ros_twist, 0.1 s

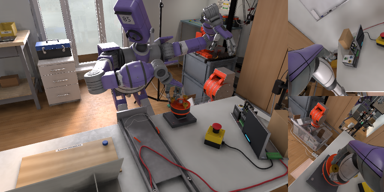R 424 45 137, 0 0 -100, -11 99 0, 21, tips 15 28 125, 24 63 126, 6 64 126, -10 41 66. L 379 372 335, 0 0 -100, -94 -34 0, 96, tips 15 12 123, 21 -106 124, 4 -106 125, -13 -107 122. Base. Camera 1212 -469 688, -79 35 -50, 41 91 -1

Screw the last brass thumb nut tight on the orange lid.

right_twist: {linear: {x: 0.000, y: 0.000, z: 0.000}, angular: {x: -0.03, y: 0.00, z: -1.76}}
right_gripper: {position: 0.004}
right_thumb: {thumb_x: 0.005, thumb_y: 0.023, thumb_z: -0.006}
right_index: {index_x: -0.002, index_y: -0.013, index_z: -0.004}
right_middle: {middle_x: 0.001, middle_y: -0.014, middle_z: -0.005}
right_ring: {ring_x: 0.000, ring_y: 0.000, ring_z: 0.000}
left_twist: {linear: {x: 0.000, y: 0.000, z: 0.000}, angular: {x: 0.00, y: 0.00, z: 0.00}}
left_gripper: {position: 0.096}
left_thumb: {thumb_x: 0.000, thumb_y: 0.000, thumb_z: 0.000}
left_index: {index_x: 0.000, index_y: 0.000, index_z: 0.000}
left_middle: {middle_x: 0.000, middle_y: 0.000, middle_z: 0.000}
left_ring: {ring_x: 0.000, ring_y: 0.000, ring_z: 0.000}
cmd_vel: {linear: {x: 0.000, y: 0.000}, angular: {z: 0.00}}
